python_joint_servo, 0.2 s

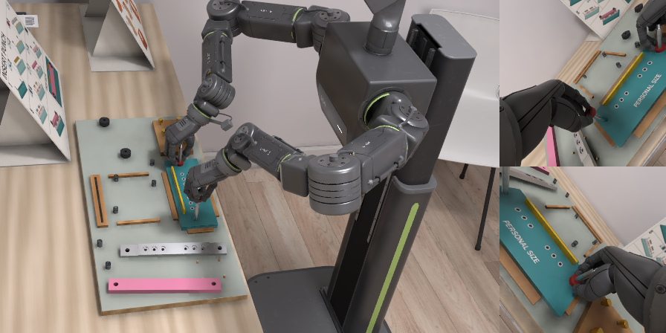R joints 74 48 -97 124 34 -67 75, 465 -109 43, 0 0 -100, 97 25 0, 8, tips 12 26 104, 20 50 106, 5 43 105, -9 36 47, -19 35 43. L joints 104 44 -119 129 46 -60 85, 462 107 106, 1 1 -100, -97 26 0, 7, tips 13 -29 104, 20 -54 107, 5 -44 104, -8 -36 47, -18 -35 43. Torso joints 685. Base. Camera 827 1305 1208, -29 -73 -62, -96 26 14
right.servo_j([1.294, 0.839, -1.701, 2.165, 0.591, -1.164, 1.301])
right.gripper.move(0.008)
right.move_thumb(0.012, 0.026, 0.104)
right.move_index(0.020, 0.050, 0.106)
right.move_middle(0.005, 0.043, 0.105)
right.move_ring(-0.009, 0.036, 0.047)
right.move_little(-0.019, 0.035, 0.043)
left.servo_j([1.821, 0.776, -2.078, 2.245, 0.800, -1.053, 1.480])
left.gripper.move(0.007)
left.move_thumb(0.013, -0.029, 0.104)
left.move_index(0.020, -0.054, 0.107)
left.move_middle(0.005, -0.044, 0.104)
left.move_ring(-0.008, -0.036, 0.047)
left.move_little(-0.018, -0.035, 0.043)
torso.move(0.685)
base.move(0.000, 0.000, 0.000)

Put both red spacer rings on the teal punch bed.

right.gripper.move(0.000)
right.move_thumb(0.016, 0.040, 0.100)
right.move_index(0.017, 0.034, 0.100)
right.move_middle(0.005, 0.044, 0.105)
right.move_little(-0.018, 0.035, 0.043)
left.servo_j([1.756, 0.764, -2.093, 2.225, 0.719, -1.044, 1.512])
left.gripper.move(0.000)
left.move_thumb(0.017, -0.044, 0.099)
left.move_index(0.018, -0.037, 0.100)
left.move_middle(0.006, -0.045, 0.105)
